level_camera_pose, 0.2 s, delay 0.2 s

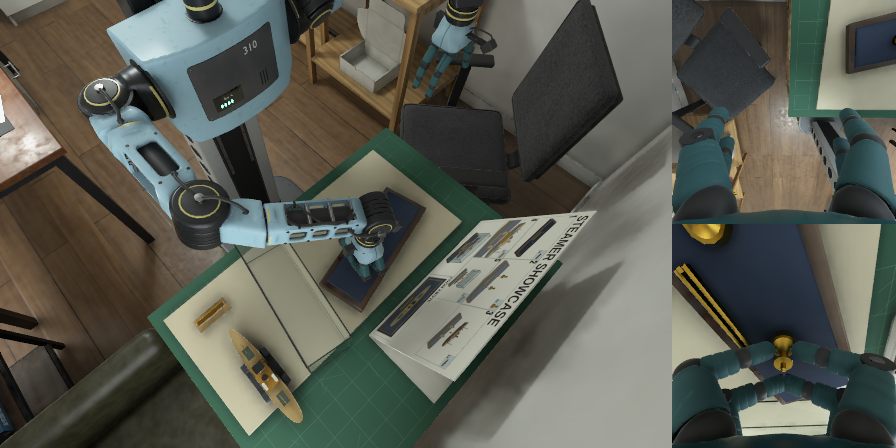R 53 830 306, -9 99 -5, 51 0 -86, 13, tips 19 -15 108, 19 14 108, -19 5 108, -19 -5 107. L 240 603 679, 0 100 0, -72 0 -69, 112, tips 19 66 131, 19 -66 131, -19 -66 131, -19 66 131. Base. Camera 1687, 0 90 44, 100 0 0
R513708327491599495551500414013t500500500i500500500m500500500r500500500 L560651420500600500428500431112t500500500i500500500m500500500r500500500 B500500500

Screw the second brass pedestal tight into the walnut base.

R513708329489599500493500400000t500512492i500482486m500486487r500514487
